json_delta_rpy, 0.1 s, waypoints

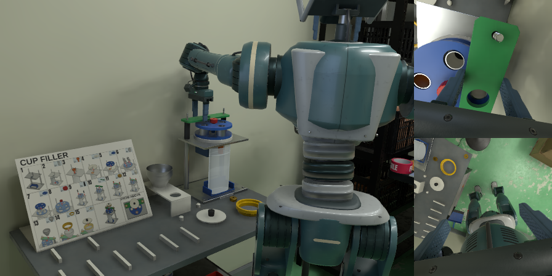R 288 -12 674, 0 0 -100, 0 -100 0, 110. L 578 466 320, 0 0 -100, 64 77 0, 55. Base. Camera -1060 141 705, 95 17 -27, 18 -98 3

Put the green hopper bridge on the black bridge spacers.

{"right": {"position": {"x": -0.1, "y": 0.0, "z": 0.0}}, "left": {"position": {"x": -0.1, "y": -0.2, "z": 0.8}, "rotation": {"roll": -0.1, "pitch": -0.2, "yaw": -0.5}, "grip": 0.62}, "base": {"forward": 0.3, "left": -0.2, "turn_left": 0.0}}
